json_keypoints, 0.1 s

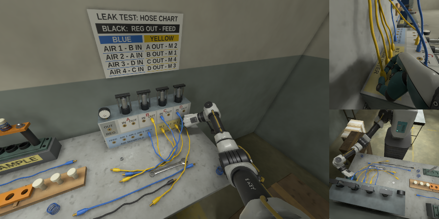R 623 -391 888, 72 13 -68, -13 99 5, 3, tips 22 34 107, 18 59 109, 6 45 63, -10 44 56, -22 42 51. Base. Head -22 33. Camera 98 -39 1454, 75 -31 -58, -37 -93 1
{"arm": {"points": [535.8, -406.3, 969.2, 624.2, -402.9, 887.4, 621.2, -379.7, 888.5], "thumb": [22.1, 33.6, 106.9], "index": [18.1, 58.8, 108.8], "middle": [6.4, 45.3, 62.6], "ring": [-10.4, 43.6, 55.7], "little": [-21.9, 42.2, 50.8]}, "base": [0.0, 0.0, 0.000], "head": [-0.385, 0.578]}

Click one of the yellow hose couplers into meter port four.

{"arm": {"points": [533.0, -407.1, 969.1, 620.9, -401.9, 887.0, 618.4, -382.0, 887.9], "thumb": [21.4, 58.1, 88.6], "index": [24.5, 34.1, 89.1], "middle": [6.4, 45.2, 62.7], "ring": [-10.6, 43.7, 55.7], "little": [-21.6, 41.8, 50.4]}, "base": [-0.2, 0.0, 0.000]}
